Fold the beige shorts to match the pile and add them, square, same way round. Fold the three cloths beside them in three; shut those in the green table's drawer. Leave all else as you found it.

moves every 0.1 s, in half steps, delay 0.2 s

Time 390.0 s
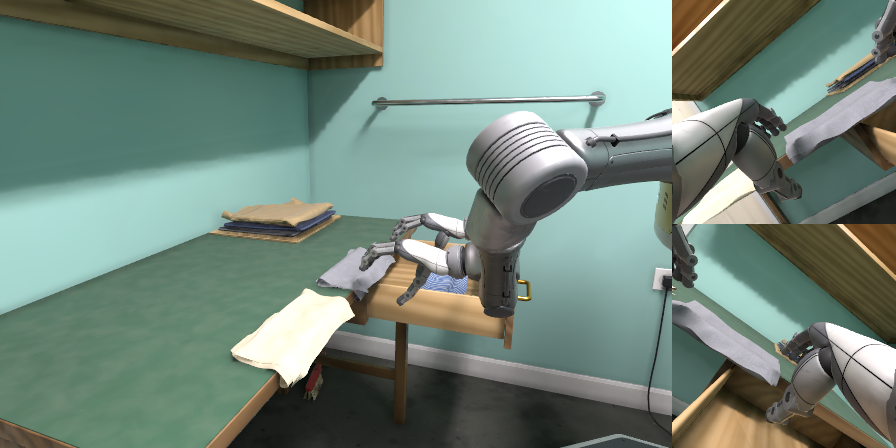C514 R544587522437574522430433525086t510500634i525602636m506601635r488602631e643563579 L524587470439574527568567471086t510500634i525398635m507398635r489397631e555517380

Re472444502
R503498500
hold
hold
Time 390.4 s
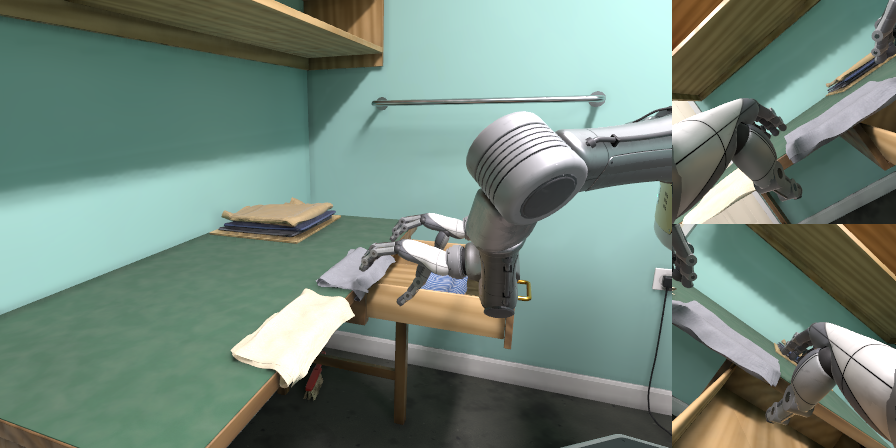C514 R544587522437574522430433525086t510500634i525602636m506601635r488602631e635547581 L524587470439574527568567471086t510500634i525398635m507398635r489397631e555517380

hold
R496502501 L496502505
R487504502501500502500 L487506509501500502500
R478508503502500503500 L478510513502500503500
R472510505501500504500e489502488 L473514517501500504500
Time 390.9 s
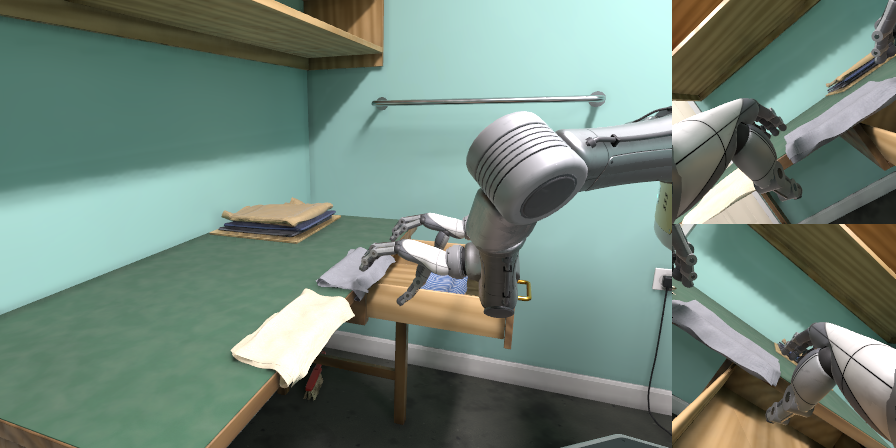C514 R544587523437574522430433525086t510500634i525602636m506601635r488602631e634546581 L523587470439574527568567471086t510500634i525398635m507398635r489397631e555517380

R470512509501500504500e489502488 L470514516501500504500
R468512510502500506500e491504487 L469514515502500506500
R469512512503500508500e492508486 L469512515503500508500
R468512513502500510500e494508487 L469512515504500509500
